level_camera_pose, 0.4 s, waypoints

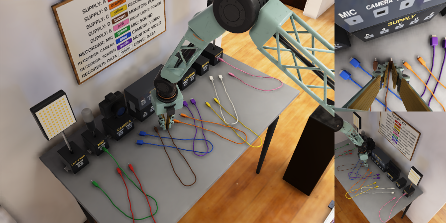R -56 1138 961, -6 98 16, 94 0 33, 12. Base. Camera 1168, -3 74 67, 100 4 0
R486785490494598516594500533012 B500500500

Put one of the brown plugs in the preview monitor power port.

R491777498494599516594500533000 B500501500
